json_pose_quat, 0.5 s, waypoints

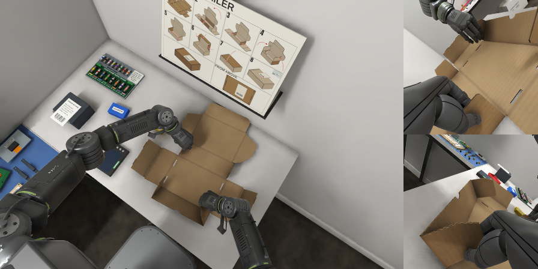R 429 -60 42, -10 -2 -99, -11 99 -1, 0, tips 7 34 104, 16 42 103, 2 46 106, -11 46 103, -23 41 92. L 565 162 55, 4 0 -100, 2 100 0, 0, tips 14 -33 104, 17 -43 106, 4 -42 104, -10 -40 102, -24 -40 92. Base. Camera 325 -120 1112, 29 23 -93, 61 -79 0
{"right": {"position": [0.429, -0.060, 0.042], "rotation": [0.052, 0.053, -0.997, 0.008], "gripper": 0.000, "thumb": [0.007, 0.034, 0.104], "index": [0.016, 0.042, 0.103], "middle": [0.002, 0.046, 0.106], "ring": [-0.011, 0.046, 0.103], "little": [-0.023, 0.041, 0.092]}, "left": {"position": [0.565, 0.162, 0.055], "rotation": [0.018, 0.008, 1.000, 0.002], "gripper": 0.000, "thumb": [0.014, -0.033, 0.104], "index": [0.017, -0.043, 0.106], "middle": [0.004, -0.042, 0.104], "ring": [-0.010, -0.040, 0.102], "little": [-0.024, -0.040, 0.092]}, "base": [0.000, 0.000, 0.000]}

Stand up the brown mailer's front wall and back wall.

{"right": {"position": [0.430, -0.061, 0.033], "rotation": [0.052, 0.052, -0.997, 0.003], "thumb": [0.016, 0.066, 0.085], "index": [0.017, 0.029, 0.097], "middle": [0.004, 0.036, 0.100], "ring": [-0.010, 0.040, 0.101]}, "left": {"position": [0.555, 0.176, 0.060], "rotation": [0.141, -0.086, 0.986, 0.021], "thumb": [0.017, -0.064, 0.087], "index": [0.016, -0.023, 0.096], "middle": [0.004, -0.036, 0.101], "ring": [-0.010, -0.036, 0.100], "little": [-0.023, -0.040, 0.092]}, "base": [0.000, 0.000, 0.001]}
